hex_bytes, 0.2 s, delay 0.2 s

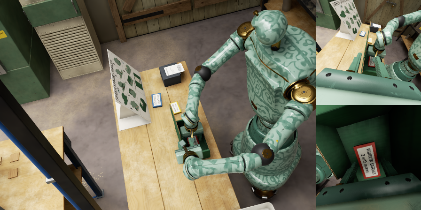R -29 1490 928, 1 100 0, -98 1 -21, 66. L -63 1262 772, -18 46 87, 98 0 20, 39. Base. Camera 2316, -12 78 62, 99 15 0

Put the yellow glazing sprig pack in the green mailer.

6A97F76D2800800800657800800800800800800A4D800800800
